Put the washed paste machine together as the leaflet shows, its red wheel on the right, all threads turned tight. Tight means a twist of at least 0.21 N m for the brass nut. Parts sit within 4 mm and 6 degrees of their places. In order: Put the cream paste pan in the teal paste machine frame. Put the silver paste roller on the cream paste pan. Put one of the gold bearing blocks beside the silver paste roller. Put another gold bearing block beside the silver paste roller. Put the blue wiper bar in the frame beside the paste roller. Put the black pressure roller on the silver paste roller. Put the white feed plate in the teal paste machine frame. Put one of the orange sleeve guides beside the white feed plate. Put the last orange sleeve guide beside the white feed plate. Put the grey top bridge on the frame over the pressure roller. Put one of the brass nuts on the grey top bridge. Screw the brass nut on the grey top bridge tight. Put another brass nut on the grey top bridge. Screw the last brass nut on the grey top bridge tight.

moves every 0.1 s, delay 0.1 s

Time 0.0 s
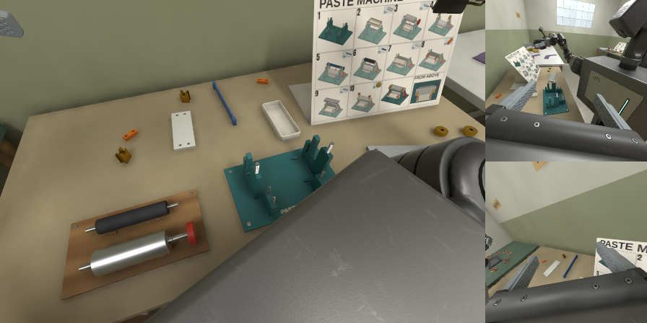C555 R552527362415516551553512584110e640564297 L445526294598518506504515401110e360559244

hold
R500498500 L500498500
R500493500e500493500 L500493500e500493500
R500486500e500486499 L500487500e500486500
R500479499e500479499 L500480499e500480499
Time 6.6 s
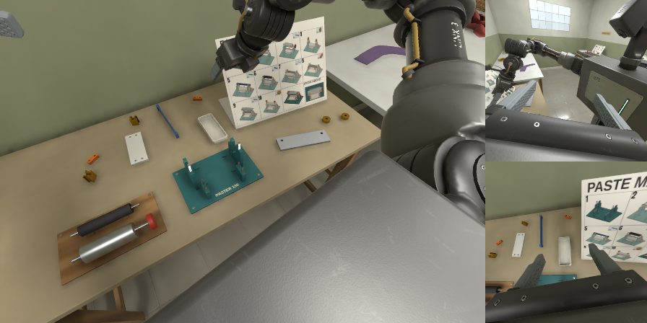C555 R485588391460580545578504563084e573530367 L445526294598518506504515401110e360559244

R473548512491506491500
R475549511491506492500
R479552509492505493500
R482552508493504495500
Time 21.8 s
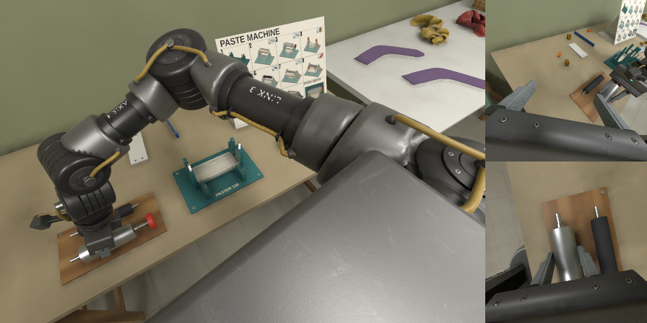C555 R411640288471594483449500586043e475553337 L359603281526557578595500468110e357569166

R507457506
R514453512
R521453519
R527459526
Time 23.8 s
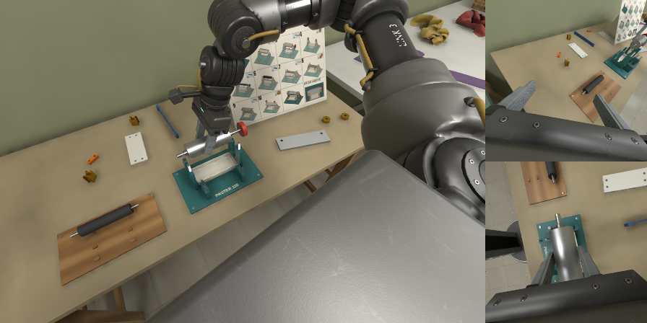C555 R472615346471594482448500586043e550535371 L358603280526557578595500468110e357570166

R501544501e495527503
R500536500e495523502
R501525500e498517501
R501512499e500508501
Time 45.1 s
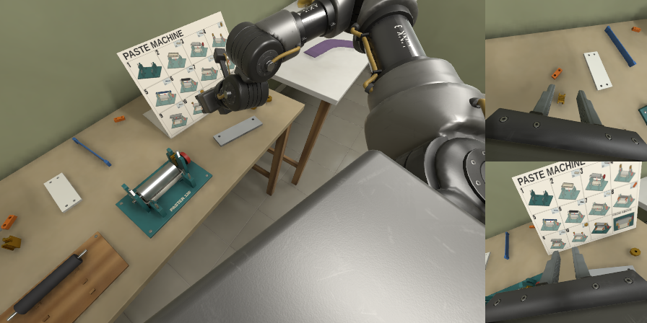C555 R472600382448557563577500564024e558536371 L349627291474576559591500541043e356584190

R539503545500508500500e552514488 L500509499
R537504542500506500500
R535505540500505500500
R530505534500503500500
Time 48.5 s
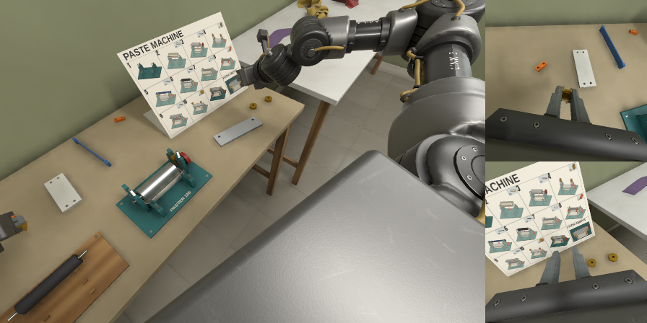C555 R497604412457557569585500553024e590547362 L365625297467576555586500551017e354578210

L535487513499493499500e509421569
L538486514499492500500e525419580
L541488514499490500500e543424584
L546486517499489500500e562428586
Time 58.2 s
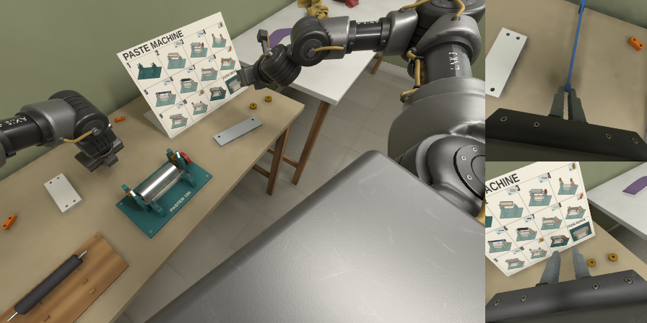C555 R497604412457557569585500553024e590547362 L389640352460587529558500581009e398549282

L515478475500519500500e474470479
L513484476499520500500e474476477
L512488478499521500500e476481478
L510490480499521499500
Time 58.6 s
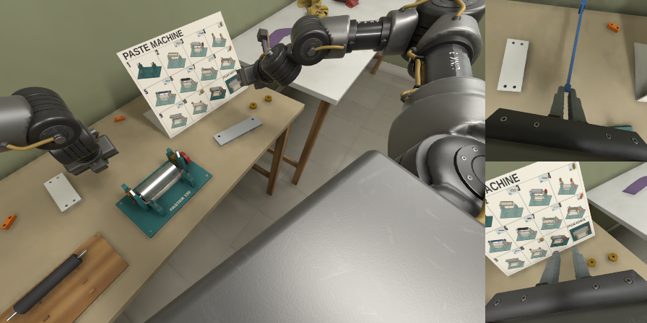C555 R497603412457557569585500553024e590547362 L395630342468587539577500563009e387535274

L508491481500520499500
L507491482500520500500
L507492483500521500500
L507494484500521500500
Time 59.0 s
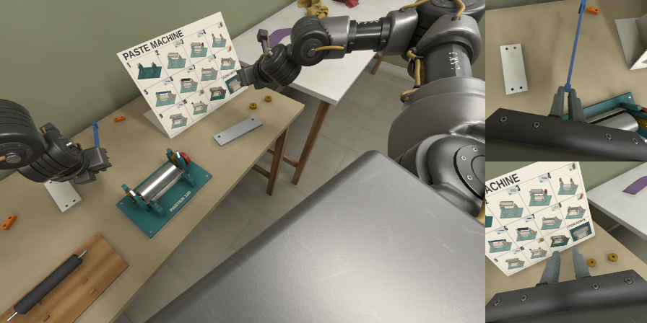C555 R497603412457557569585500553024e591547362 L399626335481587546592500539009e378530265

L506494486500520499500
L505494487500520499500
L505494488500520500500
L506495489500520500500
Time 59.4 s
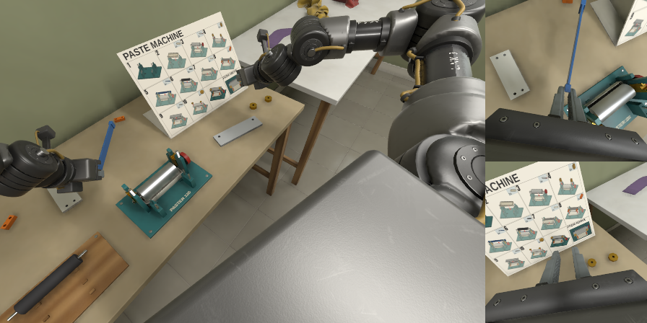C555 R497603412457557569585500553024e591547362 L401623329495587549599500510009e370529255

L506495491500519500500e490497484
L507496493500518499500e492498487
L506497494500516500500e494498490
L506497494500514500500e495500492
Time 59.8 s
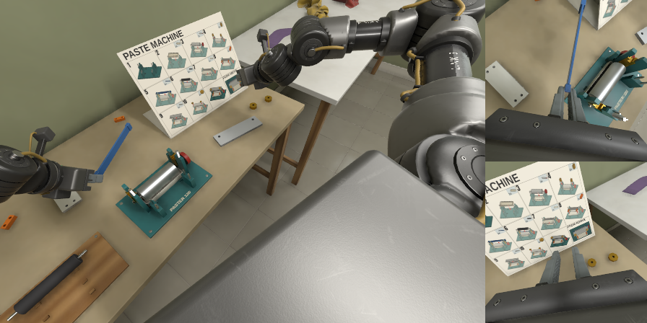C555 R498603412457557569585500553024e591547362 L404622325507587549599500486009e366528249

L507497494500514500500e496499493
L510498494500515499500e497500495
L512498495501516499500e498499496
L514500494500517500500e499501499
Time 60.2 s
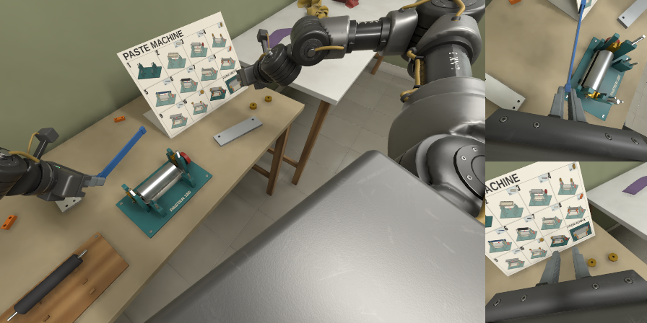C555 R497603412457557569585500553024e591547362 L407620322519587546593500462009e364528246

L516502493500517500500e501502502
L514509494500513500500
L511515496500508500500
L506520498
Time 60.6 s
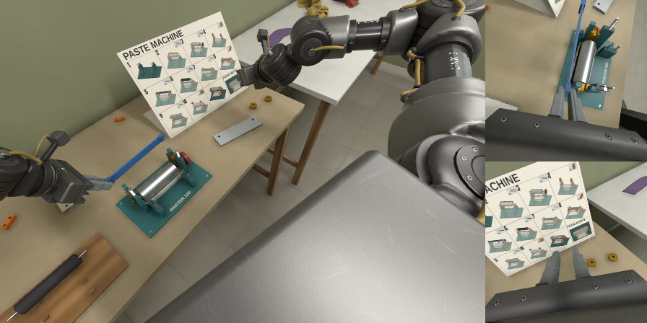C555 R498603412457557569585500553024e591547362 L412621320528587541583500444009e364528246

L502521499
L500514500
L500506500
hold
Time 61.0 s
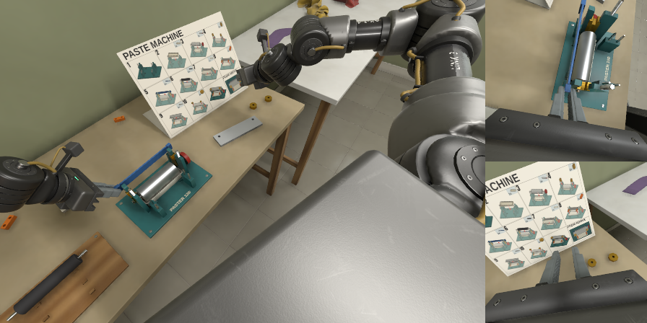C555 R497603412457557569585500553024e591547362 L415629319530587540580500440009e364534249

hold
hold
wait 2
L501500499500501499500
L503501498e496507496
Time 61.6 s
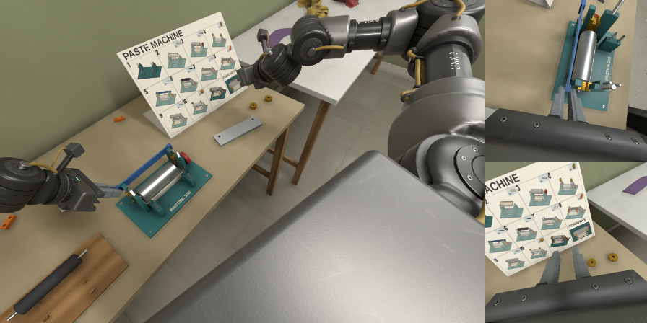C555 R497603412457557569585500553024e591547362 L415629319529587540580500440009e364534249

L503502498500501499500e496511497
L502503498500501500500e497509498
L501502499500501500500
L501504498
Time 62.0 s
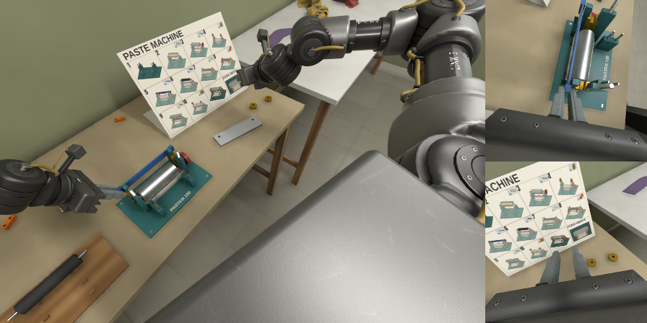C555 R497603412457557569585500553024e591547362 L416630319531587539579499439009e363537248

L501505499
L500506499
L500505500
L500505500
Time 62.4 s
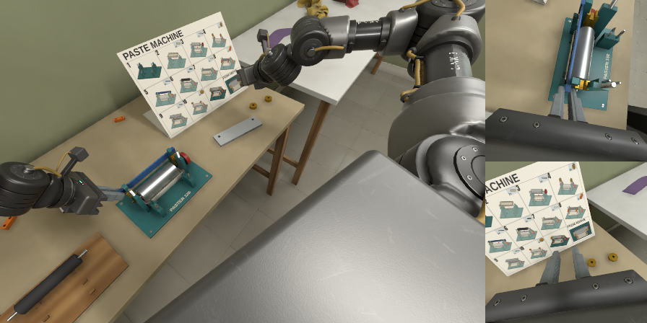C555 R497603412457557569585500553024e590547362 L416632318531587539579499439009e363539248

L500505500
L500506500
L500506500
L500506500
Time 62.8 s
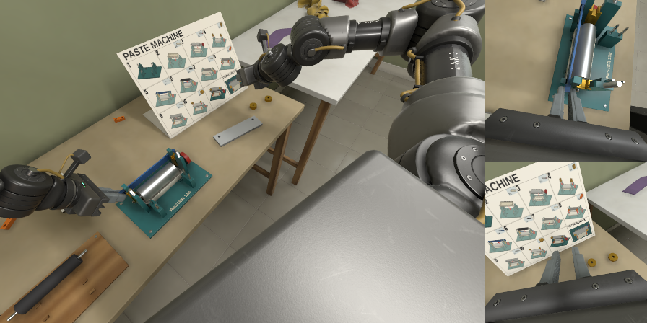C555 R497603412457557569585500553024e590547362 L416634318531587539579499439009e363541248

L500505500
L500505500
L500505500
L500506500
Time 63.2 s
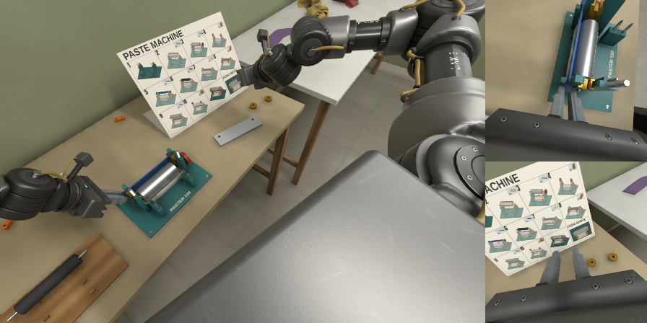C555 R497603412457557569585500553024e591547362 L416637319531587539579499439009e363543249

L500506499
L500504499
L500502500
hold
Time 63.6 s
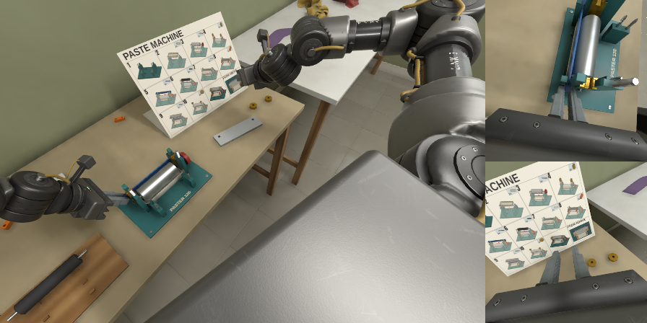C555 R497603412457557569585500553024e591547362 L416639318531587539579499439009e363544249

hold
hold
L500500500500500500510
L500500500500500500508
hold
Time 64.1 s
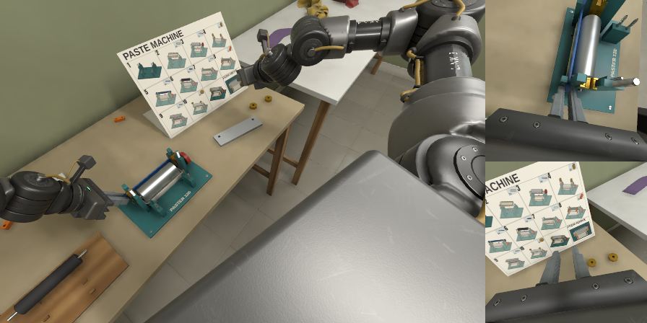C555 R497603412457557569585500553024e591547362 L416639318531587539579499439013e363545249

hold
L500495500
L500488500
L499481497
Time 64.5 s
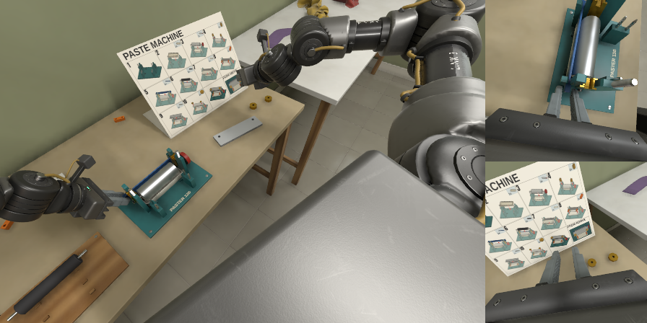C555 R497603412457557569585500553024e591547362 L416638319531587539579499439017e363544249

L496478492
L490479483
L483483471e487484470
L478487461500500500511
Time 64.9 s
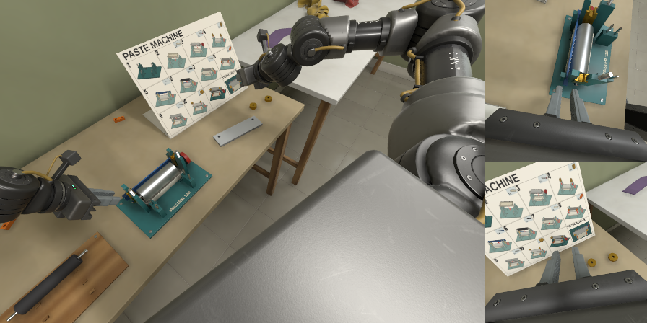C555 R497604412457557569585500553024e590547362 L413630314531587539579499439017e361538244

L475490455
L474493453500500500537
L474496454e482509440
L474499453e485516437
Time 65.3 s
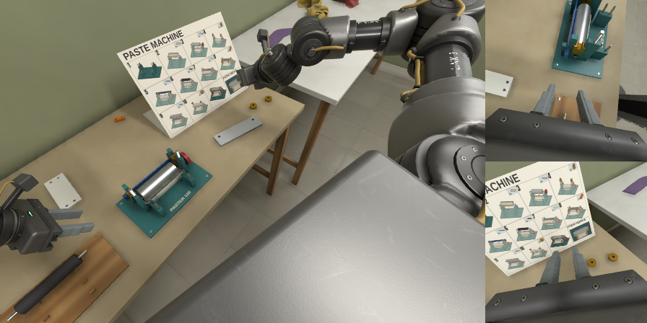C555 R497603412457557569585500553024e591547362 L403626296531587540579500439049e354535225

L474502453e490514438
L475505456500499500500e496509445
L479508462e499509453
L486511473e500515466
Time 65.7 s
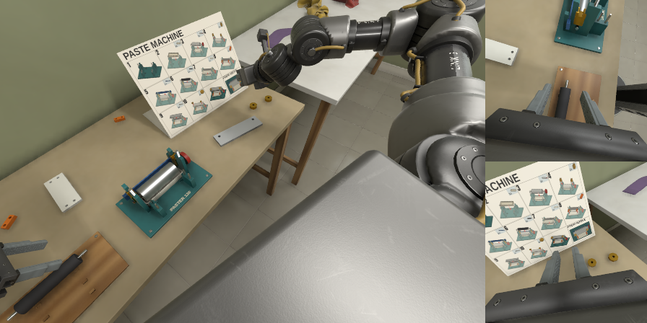C555 R498603412457557569585500553024e591547362 L393627277530586540580500440056e350540200

L492515485e500518482
L496513495
hold
hold
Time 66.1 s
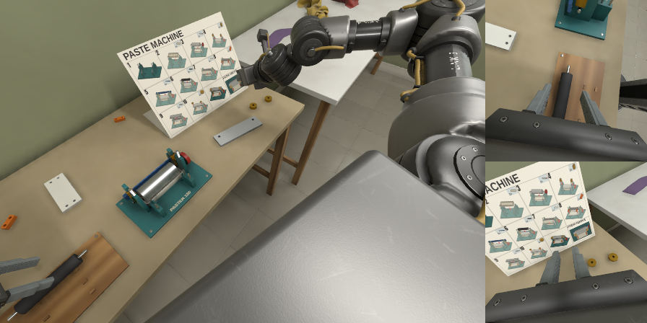C555 R498603412457557569585500553024e591547362 L390632271531586540580500440056e350546190

hold
L500500500
L500502500
L500508500
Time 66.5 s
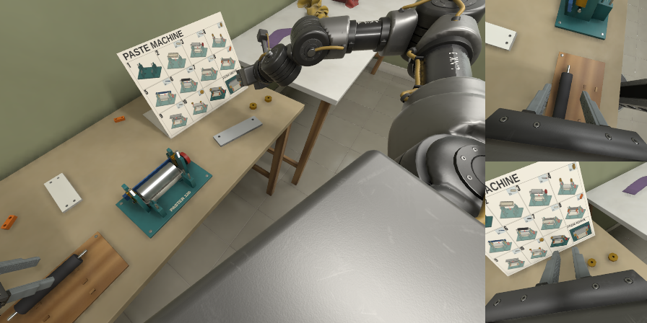C555 R497603412457557569585500553024e590547362 L390632271530586540580500440056e349546190

L500515500500500500483
L500522500
L500526500
L500523500
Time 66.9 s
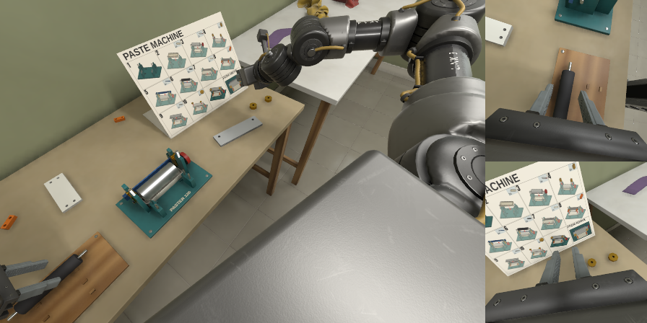C555 R497603412457557569585500553024e590547362 L390639272530586540580500439042e349549192

L500516500500500501500
L501508500
hold
hold
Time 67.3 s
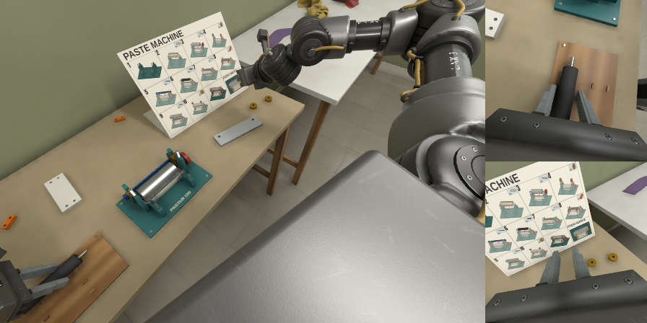C555 R497603412457557569585500553024e591547362 L390645272530587540580500439039e349553194

L500500499500500500461
hold
hold
L500500500
hold
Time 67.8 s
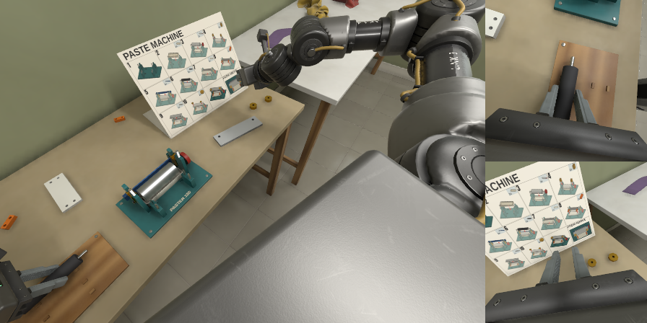C555 R497603412457557569585500553024e591547362 L390645271530587540580501439029e349553194

hold
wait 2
L500490501
L500478501
L503464504e501480498
